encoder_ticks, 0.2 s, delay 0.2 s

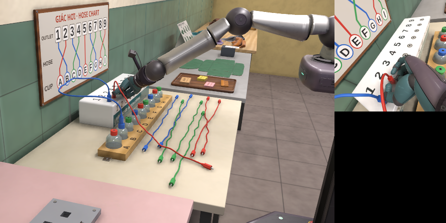R joints -10 88 14 37 90 -38 -6, 871 107 117, 75 27 -61, 21 -96 -16, 14, tips 17 26 106, 17 68 107, 6 44 73, -10 40 68, -21 39 58. Torso joints 794. Base. Camera 369 1385 566, 19 -92 -35, -97 -23 6
1936,3048,2209,2464,3070,1614,1976,14,17,26,106,17,68,107,6,44,73,-10,40,68,-21,39,58,794,0,0,2048

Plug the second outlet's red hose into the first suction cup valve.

1954,2873,2077,2801,2636,1725,2404,14,17,26,106,17,68,107,6,43,74,-10,40,69,-21,39,60,794,0,0,2048
